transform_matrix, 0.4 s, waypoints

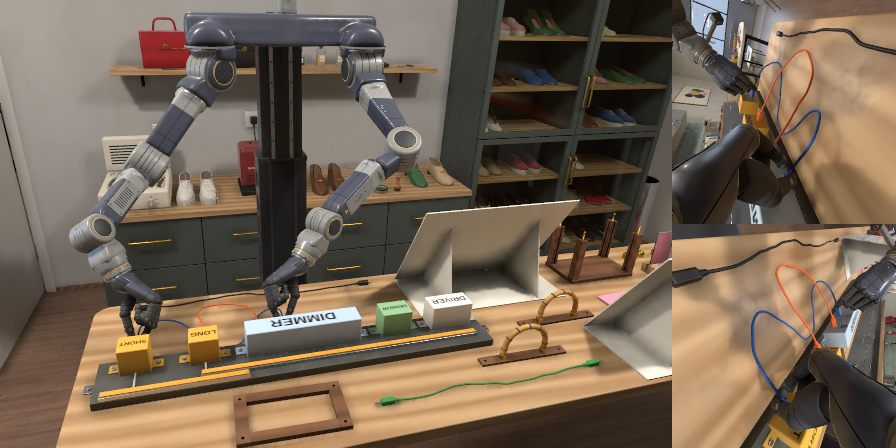R 546 -420 45, 51 -19 -84, -5 97 -26, 0, tips 17 39 124, 17 54 125, 6 44 68, -10 40 60, -21 40 54. L 544 -109 45, 55 -2 -83, 7 100 2, 0, tips 18 -39 123, 17 -54 124, 7 -45 63, -10 -43 56, -22 -42 52. Base. Camera 1484 -261 704, -88 25 -41, 27 96 3
right matrix: -0.858 -0.055 0.511 0.546 -0.177 0.965 -0.193 -0.420 -0.482 -0.256 -0.838 0.045; gripper: 0.000; thumb: 0.017 0.039 0.124; index: 0.017 0.054 0.125; middle: 0.006 0.044 0.068; ring: -0.010 0.040 0.060; little: -0.021 0.040 0.054
left matrix: -0.832 0.070 0.550 0.544 0.070 0.997 -0.021 -0.109 -0.550 0.021 -0.835 0.045; gripper: 0.000; thumb: 0.018 -0.039 0.123; index: 0.017 -0.054 0.124; middle: 0.007 -0.045 0.063; ring: -0.010 -0.043 0.056; little: -0.022 -0.042 0.052
base: 0.000 0.000 0.000

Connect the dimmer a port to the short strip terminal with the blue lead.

right matrix: -0.847 -0.058 0.529 0.562 -0.183 0.965 -0.188 -0.420 -0.500 -0.256 -0.828 0.049; thumb: 0.019 0.063 0.113; index: 0.021 0.029 0.112; middle: 0.006 0.044 0.064; ring: -0.010 0.042 0.056; little: -0.021 0.040 0.052
left matrix: -0.824 0.065 0.563 0.565 0.068 0.998 -0.017 -0.105 -0.563 0.024 -0.826 0.046; thumb: 0.018 -0.062 0.112; index: 0.021 -0.031 0.113; middle: 0.007 -0.045 0.062; little: -0.022 -0.042 0.051
